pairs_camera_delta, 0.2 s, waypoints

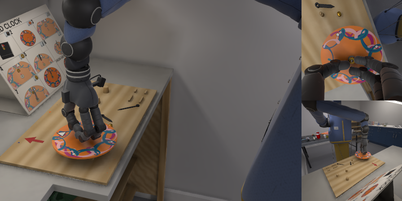R -189 97 975, -4 88 48, 71 36 -60, 3, tips 0 -16 160, 15 15 161, -15 3 158. Base. Camera 631, 3 -87 -49

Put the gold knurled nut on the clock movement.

position x=-2 y=-2 z=+3 rotation rx=-0.8 ry=+22.6 rz=+11.7 grip=-3 thumb thumb_x=+0 thumb_y=+5 thumb_z=-3 index index_x=+0 index_y=-9 index_z=-5 middle middle_x=+0 middle_y=+0 middle_z=+0 | base forward=+0 left=+0 turn_left=+0.0
